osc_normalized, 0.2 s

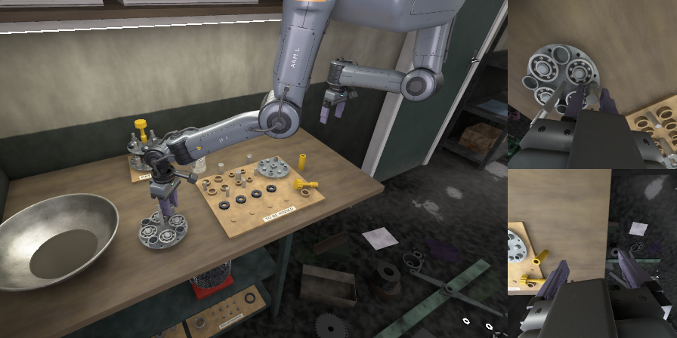R 274 -281 1001, 0 0 -100, 0 -100 0, 94. L 309 479 874, 0 0 -100, 57 -82 0, 32. Base. Camera -345 695 1519, 60 -53 -60, -63 -77 4

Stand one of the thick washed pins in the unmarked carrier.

[0.000, 0.000, 0.000, 0.000, 0.000, 0.000, -1.00, 0.001, 0.001, 0.013, 0.000, 0.000, 0.000, 0.21, 0.000, 0.000, 0.000]
